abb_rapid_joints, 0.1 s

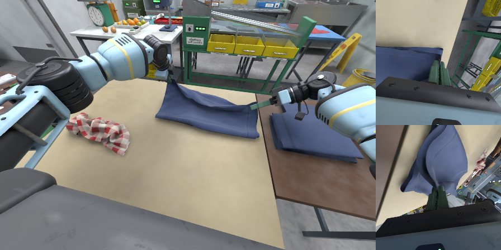R joints 105 29 -66 48 -60 79 144, 673 -172 77, 0 79 -61, -73 42 54, 4. L joints 121 24 -90 52 75 -63 -60, 781 247 93, 50 0 -87, 87 -2 50, 3. Torso joints 348. Base. Camera 209 17 444, 63 14 -77, 22 -98 0
T_ROB_R: MoveAbsJ [104.9,29.3,-66.3,47.8,-59.7,78.9,143.8], vmax, fine, tool0;
T_ROB_R: g_MoveTo 3.7;
T_ROB_L: MoveAbsJ [120.6,24.1,-90.1,51.5,74.6,-63.2,-60.0], vmax, fine, tool0;
T_ROB_L: g_MoveTo 2.7;
Set_torso [348.1];
Set_base [0.0,0.0,0.0];

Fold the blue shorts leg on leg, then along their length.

T_ROB_R: MoveAbsJ [105.6,27.0,-67.5,43.4,-60.0,79.5,147.3], vmax, fine, tool0;
T_ROB_R: g_MoveTo 5.3;
T_ROB_L: MoveAbsJ [118.3,23.3,-90.8,49.8,72.4,-58.3,-59.4], vmax, fine, tool0;
T_ROB_L: g_MoveTo 0.5;
Set_base [-0.2,0.0,0.0];
